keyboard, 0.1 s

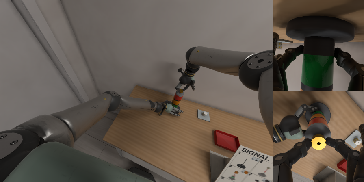R 320 537 498, 0 100 1, 94 -1 35, 23, tips 0 -21 144, 23 79 145, 0 20 146, -23 89 140. L 314 734 494, 73 55 39, -47 0 88, 51, tips 0 36 145, 23 -78 145, 0 -33 147, -23 -78 145. Base. Camera 777, 0 74 67, 100 0 0

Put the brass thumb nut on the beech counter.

R> d1 r4 s1 e3 x15 L> x14 thumb 0 10 2 middle 0 -15 6
